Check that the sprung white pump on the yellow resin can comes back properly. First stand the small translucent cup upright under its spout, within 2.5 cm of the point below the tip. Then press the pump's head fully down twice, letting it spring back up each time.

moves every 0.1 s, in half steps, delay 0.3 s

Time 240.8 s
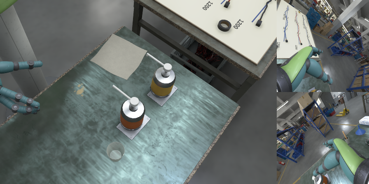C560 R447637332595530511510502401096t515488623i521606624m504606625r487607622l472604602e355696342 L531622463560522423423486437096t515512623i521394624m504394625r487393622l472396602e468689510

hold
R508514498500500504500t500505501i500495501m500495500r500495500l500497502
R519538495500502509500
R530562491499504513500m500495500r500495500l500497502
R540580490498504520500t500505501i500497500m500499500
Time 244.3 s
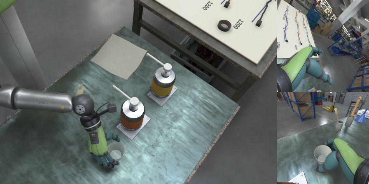C560 R498732318556583497495500400072t515502625i521588625m504589625r488589622l472592608e387697358 L531622463560522423424486437096t515512623i521394624m504394625r487393622l472396602e467689510

Rt500503500i500495500m500495500r500495500l500494500
Rt500503500i500495500m500495500r500495500l500495500
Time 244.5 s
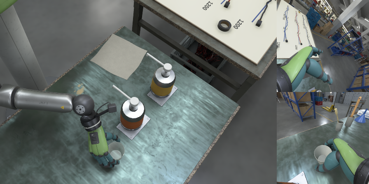C560 R498732319556583497495500400068t515503625i521585625m504587625r488587622l473590609e387697358 L531622463560522423423486437096t515512623i521394624m504394625r487393622l472396602e468689510

Rt500503500i500495500m500495500r500495500l500494500
Rt500503500i500495500m500495500r500495500l500494500
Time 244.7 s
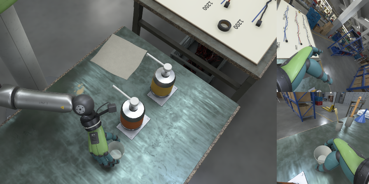C560 R498732319556583497495500400063t515505625i521582625m504584625r488583622l473583609e387697358 L531622463560522423423486437096t515512623i521394624m504394625r487393622l472396602e468689510

Rt500504500i500495500m500495500r500495500l500494500
Rt500501500i500499500m500499500r500495500l500498500
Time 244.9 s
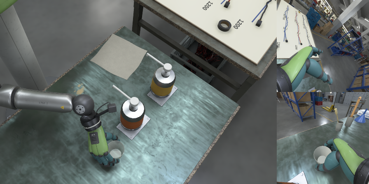C560 R498732319556583497495500400057t515507625i521579625m504580625r488580622l473579609e387697358 L531622463560522423423486437096t515512623i521394624m504394625r487393622l472396602e468689510

Rt500506500i500498500
R501490503t500508499
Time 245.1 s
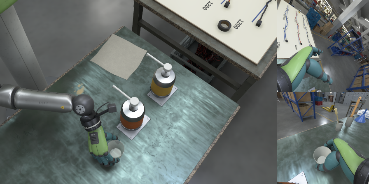C560 R498732319556583497495500400055t515507625i521577625m504578625r488577622l472576609e387697358 L531622463560522423423486437096t515512623i521394624m504394625r487393622l472396602e468689510

R502474505t500509499i500496499m500497499r500498500l500499500e502492488
R503460506i500494499m500495499r500497500l500498500e501486473
